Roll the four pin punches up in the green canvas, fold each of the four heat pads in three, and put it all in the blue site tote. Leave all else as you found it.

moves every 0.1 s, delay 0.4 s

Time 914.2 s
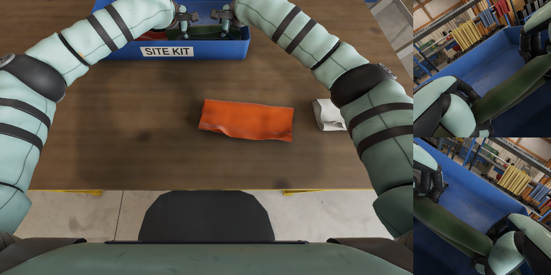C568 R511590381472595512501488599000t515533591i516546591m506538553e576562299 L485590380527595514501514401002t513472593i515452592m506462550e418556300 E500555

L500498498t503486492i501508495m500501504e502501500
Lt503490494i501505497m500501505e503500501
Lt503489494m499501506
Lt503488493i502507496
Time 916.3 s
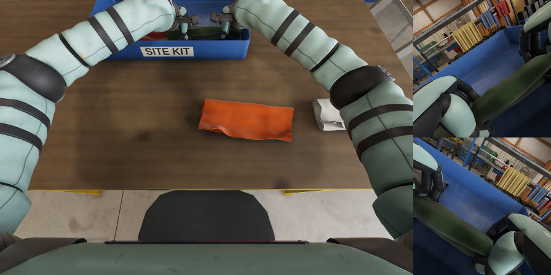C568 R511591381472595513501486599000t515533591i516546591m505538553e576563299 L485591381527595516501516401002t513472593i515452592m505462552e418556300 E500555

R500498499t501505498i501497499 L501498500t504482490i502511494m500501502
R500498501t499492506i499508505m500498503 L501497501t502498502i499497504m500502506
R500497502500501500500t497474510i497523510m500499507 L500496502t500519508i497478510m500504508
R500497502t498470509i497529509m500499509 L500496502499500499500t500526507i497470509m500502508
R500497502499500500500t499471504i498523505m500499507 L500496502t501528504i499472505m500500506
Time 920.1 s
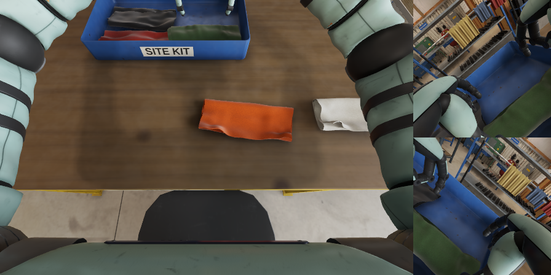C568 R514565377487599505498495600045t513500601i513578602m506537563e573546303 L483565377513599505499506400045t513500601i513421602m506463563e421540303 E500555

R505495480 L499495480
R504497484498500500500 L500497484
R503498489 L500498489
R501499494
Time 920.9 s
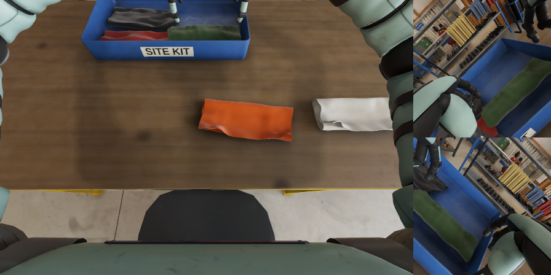C568 R519561362491600502497498600045t513500601i513578602m506537563e584542300 L482561362509600503497503400045t513500601i513421602m506463563e414534301 E500555

L500499499
R500499499e498500499 Le502501500
Re498498497 L500499499e503499498
R500499498e498496495 Le503496497
R500500498e498496495 L500500498e503495496
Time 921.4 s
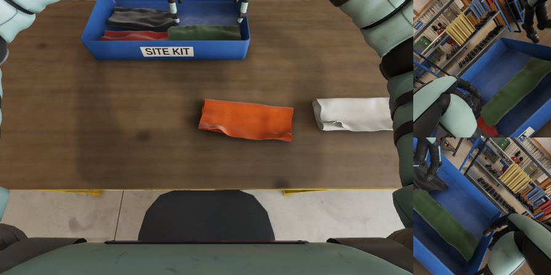C568 R519561362491600502497498600045t513500601i513578602m506537563e584542300 L482561362509600502497502400045t513500601i513421602m506463563e414534301 E500555

Re497495494 Le503495495
Re497493493 Le504494495
Re497492492 Le504492494
Re496492492 Le505492494
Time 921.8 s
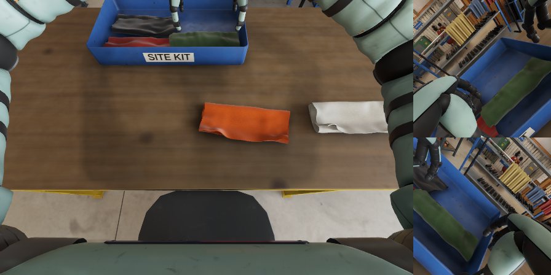C567 R519565364491600502497498600045t513500601i513578602m505537563e584545301 L482565364509600502497502400045t513500601i513421602m506463563e414537302 E500555

Re496491492 Le505492493
Re496491492 Le505492494
Re496491492 Le505491494
Re496490492 Le505491494
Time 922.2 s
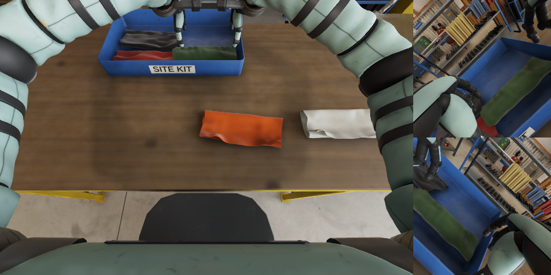C565 R519575369491600501497498600045t513500601i513578602m505537563e583551303 L482575369509600502497502400045t513500601i513421602m506463563e415542304 E500555

Re495489493 Le506491494
R500499498e495490493 Le506491494
R500498498e495489493 L500498498e506491494
Re495489493 Le506490494
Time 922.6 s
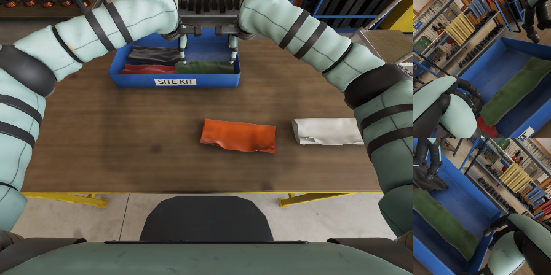C562 R519585374491600501497498600045t513500601i513578602m505537563e582557305 L482585374509600502497502400045t513500601i513421602m506463563e416548306 E500555

Re495490494 Le506491495
R500498499e496492496 Le505494496
R500498499e496495497 L500498499e504495498
Re497496498 Le503497498
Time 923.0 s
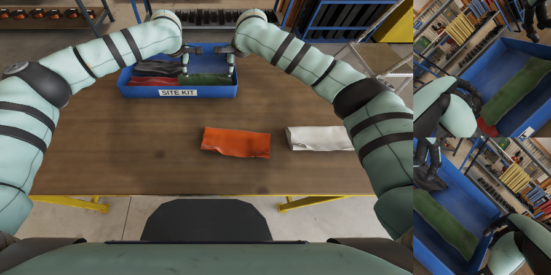C560 R519595379491600501497498600045t513500601i513578602m505537563e580561306 L482595379509600502497502400045t513500601i513421602m506463563e418554308 E500555

hold
hold
hold
hold
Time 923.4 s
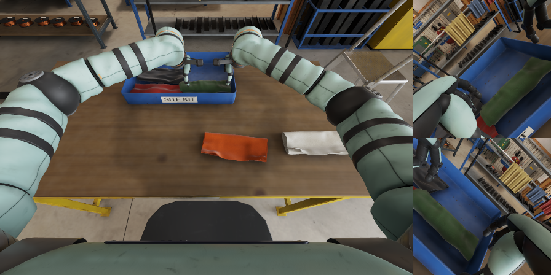C559 R519602381491600501497498600045t513500601i513578602m505537563e579564306 L482602381509600502497502400045t513500601i513421602m506463563e420557309 E500555

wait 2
Lt500501501i500499501m499500503
Lt500503502i502496502m499499517
Lt500508503i504493503m498481535
Lt501508502i504494502m498454538
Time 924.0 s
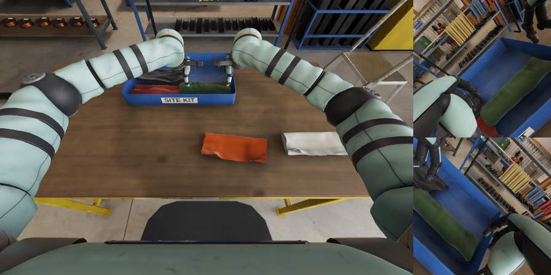C559 R519602381491600502497498600045t513500601i513578602m505537563e579564306 L482602381509600502497502400045t513500601i513421602m506463563e420557309 E500555

Lt500507500i503494500m499454526
Lm500466509
Lm500482500
hold
Lm500495500
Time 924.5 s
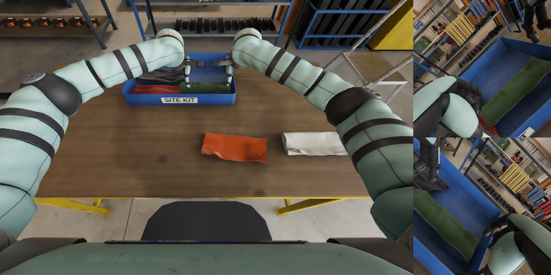C559 R519602381491600502497498600045t513500601i513578602m505537563e579564306 L482602381509600502497502400063t513507604i516413605m503449596e420557309 E500555

Rt500499501i501502501m500500503
Rt500496502i502503503m499501517
Rt500493502i504506503m498519535
Rt500491501i504508501m498546538
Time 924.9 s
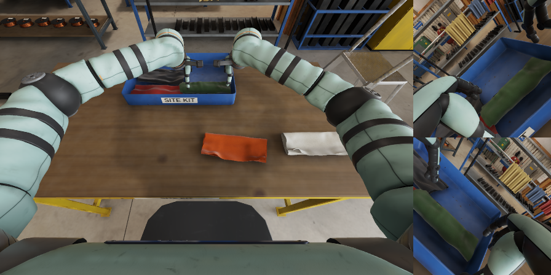C559 R519602381491600502497498600045t513500601i513578602m505537563e579564306 L482602381509600502497502400080t513510603i517411604m503412605e420557309 E500555

Rt501494501i503506500m499546526
Rt500497500m500534509
Rt500499500i501502500m500518500
hold
